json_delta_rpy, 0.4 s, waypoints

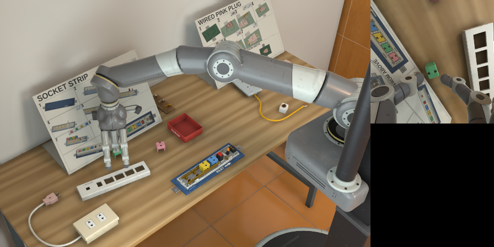R 631 496 67, -1 0 -100, -89 45 1, 30, tips 0 -28 176, 30 124 157, 0 25 178, -30 124 157. Base. Camera -527 1008 1318, 60 -42 -68, -58 -82 0

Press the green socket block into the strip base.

{"arm": {"position": {"x": 0.1, "y": 0.4, "z": -15.7}, "rotation": {"roll": 0.4, "pitch": -0.3, "yaw": -0.5}, "thumb": {"thumb_x": 0.0, "thumb_y": -0.4, "thumb_z": -0.3}, "index": {"index_x": 0.0, "index_y": 0.0, "index_z": -0.3}, "middle": {"middle_x": 0.0, "middle_y": 0.4, "middle_z": 0.1}, "ring": {"ring_x": 0.0, "ring_y": 0.1, "ring_z": -0.1}}}
